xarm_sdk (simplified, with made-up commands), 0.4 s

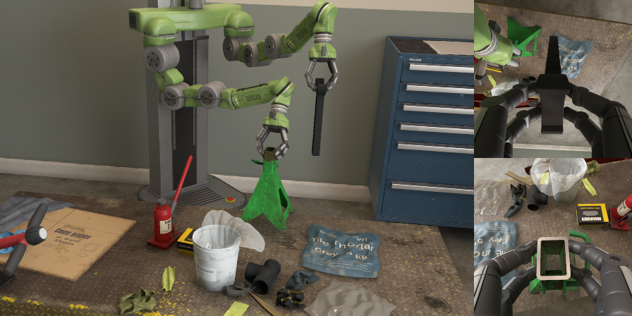R 669 -101 298, 35 -50 -79, -82 -57 0, 29, tips 19 -22 146, 18 23 146, -18 23 146, -18 -22 146. L 737 58 533, 26 -20 -94, 64 77 1, 23, tips 19 19 146, 18 -20 146, -18 -20 146, -18 19 146. Camera 1984 -1276 1008, -73 57 -38, 61 79 2
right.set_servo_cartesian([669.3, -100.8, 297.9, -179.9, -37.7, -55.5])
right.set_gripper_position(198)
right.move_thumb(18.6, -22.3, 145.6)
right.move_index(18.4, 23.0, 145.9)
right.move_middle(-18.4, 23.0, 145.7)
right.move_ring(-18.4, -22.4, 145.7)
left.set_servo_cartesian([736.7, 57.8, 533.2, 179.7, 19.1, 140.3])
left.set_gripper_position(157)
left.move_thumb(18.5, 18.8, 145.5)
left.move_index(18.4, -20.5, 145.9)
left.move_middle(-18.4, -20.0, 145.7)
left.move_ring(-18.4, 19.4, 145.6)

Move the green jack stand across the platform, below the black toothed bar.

right.set_servo_cartesian([667.7, -100.7, 296.7, -180.1, -37.8, -55.3])
right.set_gripper_position(98)
right.move_thumb(18.7, 5.2, 132.4)
right.move_index(18.4, -16.0, 125.5)
right.move_middle(-18.4, -14.8, 125.4)
right.move_ring(-18.4, 15.2, 126.2)
left.set_servo_cartesian([734.0, 58.2, 538.4, 179.6, 19.2, 140.3])
left.set_gripper_position(56)
left.move_thumb(18.4, -7.1, 132.6)
left.move_index(18.4, 18.0, 124.3)
left.move_middle(-18.4, 17.9, 124.9)
left.move_ring(-18.4, -17.6, 125.0)
